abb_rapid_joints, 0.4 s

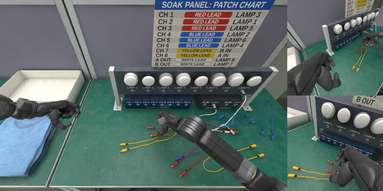R joints 16 32 -41 122 20 -69 60, 391 -66 917, -1 41 -91, 100 2 0, 13, tips 17 27 106, 17 66 108, 6 44 74, -10 40 66, -21 39 60. L joints -4 69 2 120 92 -60 16, 351 274 1028, -21 -46 -86, -95 32 6, 13, tips 17 -27 106, 18 -66 108, 6 -43 75, -10 -40 66, -22 -39 60. Torso joints 393. Base. Head 0 47. Camera 70 1 1485, 68 0 -73, 0 -100 0
T_ROB_R: MoveAbsJ [16.5,32.4,-41.3,122.1,20.5,-69.0,60.5], vmax, fine, tool0;
T_ROB_R: g_MoveTo 12.9;
T_ROB_R: Set_thumb [16.9,27.1,106.1];
T_ROB_R: Set_index [17.4,66.5,108.0];
T_ROB_R: Set_middle [5.9,43.5,73.8];
T_ROB_R: Set_ring [-10.0,40.2,65.9];
T_ROB_R: Set_little [-21.1,38.9,59.6];
T_ROB_L: MoveAbsJ [-4.1,69.5,2.1,119.9,92.0,-59.8,15.8], vmax, fine, tool0;
T_ROB_L: g_MoveTo 12.7;
T_ROB_L: Set_thumb [17.1,-27.2,106.3];
T_ROB_L: Set_index [17.6,-66.3,108.1];
T_ROB_L: Set_middle [6.4,-43.4,74.6];
T_ROB_L: Set_ring [-9.8,-39.9,66.5];
T_ROB_L: Set_little [-21.5,-38.9,59.9];
Set_torso [393.1];
Set_base [0.0,0.0,0.0];
Set_head [0.0,47.0];

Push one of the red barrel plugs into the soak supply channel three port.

T_ROB_R: MoveAbsJ [13.3,31.8,-42.4,117.1,17.6,-62.4,59.5], vmax, fine, tool0;
T_ROB_R: g_MoveTo 12.8;
T_ROB_R: Set_thumb [16.2,26.9,106.3];
T_ROB_R: Set_index [17.4,67.0,107.8];
T_ROB_R: Set_middle [5.9,43.7,73.3];
T_ROB_R: Set_ring [-10.0,40.2,65.7];
T_ROB_R: Set_little [-20.9,39.4,59.2];
T_ROB_L: MoveAbsJ [-4.1,69.5,2.1,119.9,92.0,-59.8,15.7], vmax, fine, tool0;
T_ROB_L: g_MoveTo 12.8;
T_ROB_L: Set_thumb [17.0,-27.1,106.3];
T_ROB_L: Set_index [17.6,-66.2,108.1];
T_ROB_L: Set_middle [6.4,-43.5,74.7];
T_ROB_L: Set_ring [-9.8,-39.9,66.6];
T_ROB_L: Set_little [-20.4,-38.9,59.5];
